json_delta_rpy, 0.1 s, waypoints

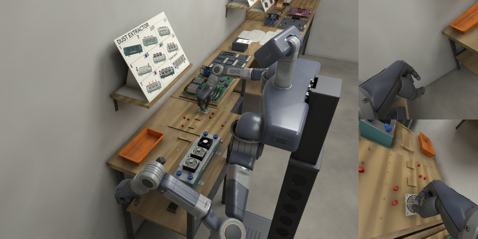R 481 -392 27, 0 0 -100, 49 87 0, 2, tips 15 34 124, 16 59 125, 6 44 69, -10 40 61, -20 39 55. L 418 464 153, -1 0 -100, -100 1 1, 11, tips 15 -29 125, 15 -65 126, 7 -44 74, -10 -40 66, -21 -39 60. Base. Camera -69 1030 1064, 36 -72 -59, -90 -45 -1

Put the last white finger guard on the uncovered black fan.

{"right": {"position": {"x": -2.2, "y": 4.5, "z": 15.0}, "rotation": {"roll": -0.1, "pitch": 0.0, "yaw": 0.0}, "grip": 0.00, "thumb": {"thumb_x": 1.1, "thumb_y": 14.5, "thumb_z": -4.8}, "index": {"index_x": 2.2, "index_y": -12.2, "index_z": -4.1}, "middle": {"middle_x": 0.0, "middle_y": 0.0, "middle_z": -3.8}, "ring": {"ring_x": 0.0, "ring_y": 0.9, "ring_z": -3.6}, "little": {"little_x": -0.1, "little_y": 1.0, "little_z": -2.4}}, "left": {"position": {"x": 0.2, "y": 0.7, "z": -0.2}, "rotation": {"roll": -0.1, "pitch": -0.5, "yaw": 0.0}, "thumb": {"thumb_x": 0.6, "thumb_y": -0.1, "thumb_z": -0.2}, "index": {"index_x": -0.1, "index_y": 0.1, "index_z": 0.0}, "middle": {"middle_x": -0.1, "middle_y": -0.2, "middle_z": 0.2}, "ring": {"ring_x": -0.1, "ring_y": -0.9, "ring_z": -0.7}, "little": {"little_x": 0.7, "little_y": -0.1, "little_z": 0.0}}, "base": {"forward": -0.1, "left": 0.2, "turn_left": 0.0}}
